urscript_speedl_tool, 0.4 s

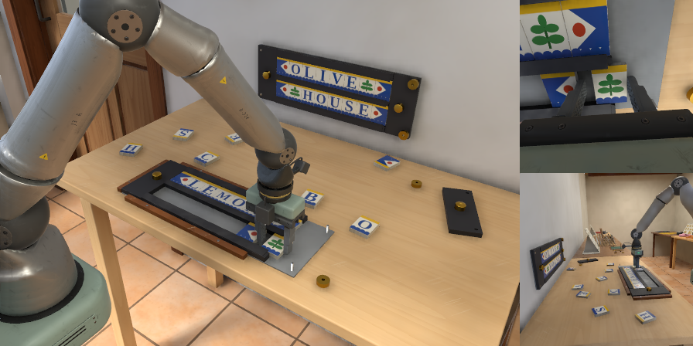R 31 633 740, 1 100 0, 81 0 -58, 56. Base. Camera 1512, 0 53 85, 100 0 0

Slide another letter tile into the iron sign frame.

speedl(in_tool([0.000, -0.070, 0.000, 0.00, 0.00, 0.00]), a=5)
rq_move(125)
set_base([0.000, 0.000, 0.000])
